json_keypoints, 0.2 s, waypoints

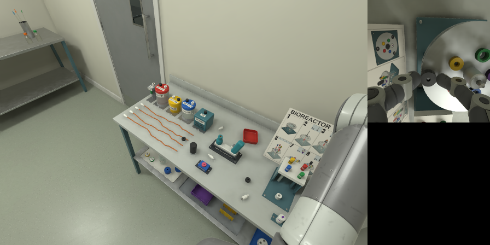R 526 -381 173, -8 4 -100, -91 41 9, 23, tips 0 -25 176, 30 126 155, 0 22 178, -30 126 156. Base. Camera 18 179 879, 67 20 -72, 28 -96 0
{"arm": {"points": [535.6, -385.6, 292.9, 545.8, -390.2, 171.4, 506.7, -372.6, 175.1], "thumb": [0.0, -24.6, 175.6], "index": [30.3, 126.1, 155.0], "middle": [0.0, 21.8, 177.7], "ring": [-30.3, 125.9, 155.7]}, "base": [0.0, 0.0, 0.000]}

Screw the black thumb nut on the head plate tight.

{"arm": {"points": [535.5, -384.7, 313.7, 548.4, -390.4, 192.0, 503.7, -370.7, 196.2], "thumb": [0.0, -28.6, 175.6], "index": [30.3, 126.2, 154.9], "middle": [0.0, 24.8, 177.7], "ring": [-30.3, 126.2, 155.4]}, "base": [-0.1, 0.0, 0.000]}
